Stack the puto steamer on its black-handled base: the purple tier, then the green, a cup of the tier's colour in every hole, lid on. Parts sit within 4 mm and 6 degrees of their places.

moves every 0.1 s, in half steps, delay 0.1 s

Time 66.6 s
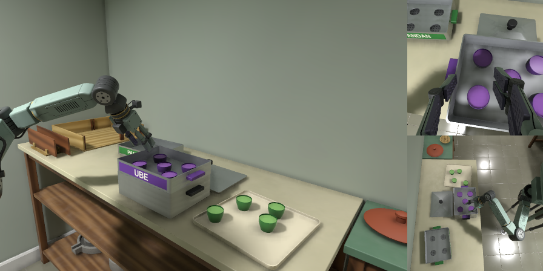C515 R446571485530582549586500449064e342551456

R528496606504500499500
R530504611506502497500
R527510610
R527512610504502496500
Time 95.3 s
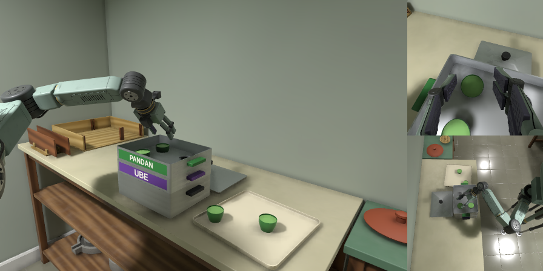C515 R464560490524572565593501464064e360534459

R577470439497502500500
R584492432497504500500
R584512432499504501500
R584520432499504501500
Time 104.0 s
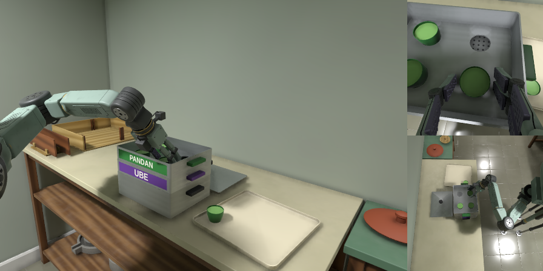C515 R471575455532579553586500449064e371539462

R512438492500502500500
R528424486500504500500
R552430472500510500500
R576450459500516500500
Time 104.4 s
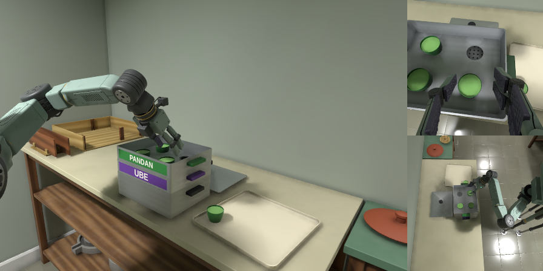C515 R475562453533579552585500447064e374533461

R592478450500520500500
R596498448500522500500
R593520448500526500500
R590538451500528497500
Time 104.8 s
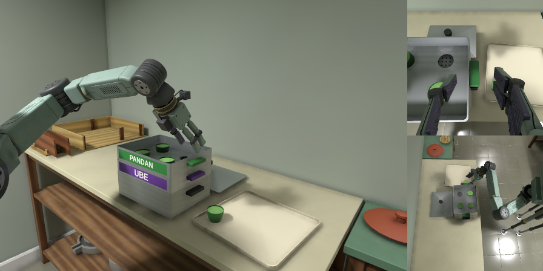C515 R493558443539579547576500435064e390528459

R574560460500528497500
R561580466500528497500e539554508
R541596477500526500500
R525606486500524500500
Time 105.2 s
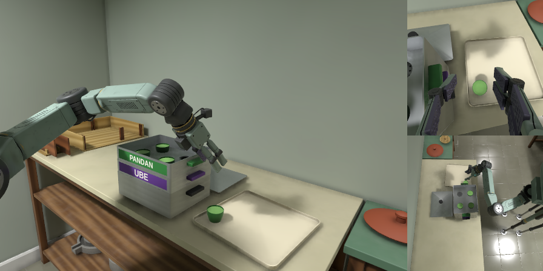C515 R509574434549579537560500420064e403538459

R510606493499520499500
R502600496499518499500
R499578499499514499500
R497554500500508500500
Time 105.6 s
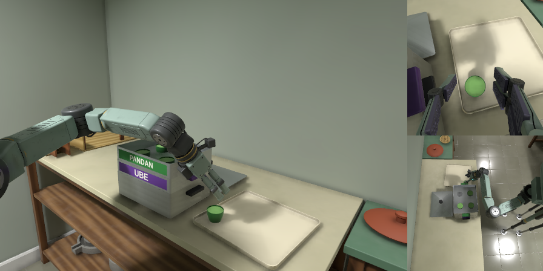C515 R511592433553579531551500414064e402547461

R500526500
R499510499
hold
hold
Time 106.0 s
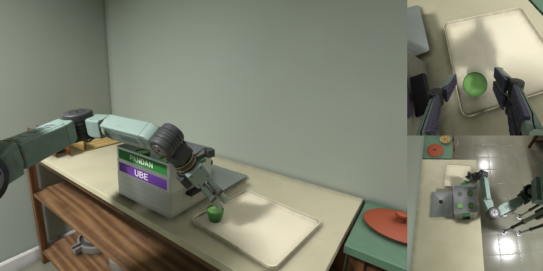C515 R510597433553579530549500413064e401551462

R501510501
R501522501
R500534500
R499540499
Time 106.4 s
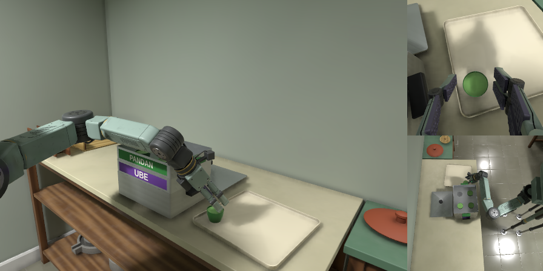C515 R510600434553579530549500413064e401552462

R500536500
R500528500
R500514500
hold
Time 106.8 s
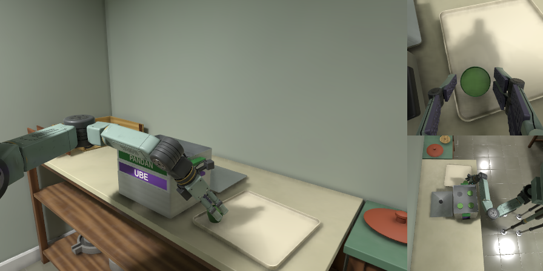C515 R510607433553579530549500413064e401556463

hold
R500500500500500500485
hold
hold
hold
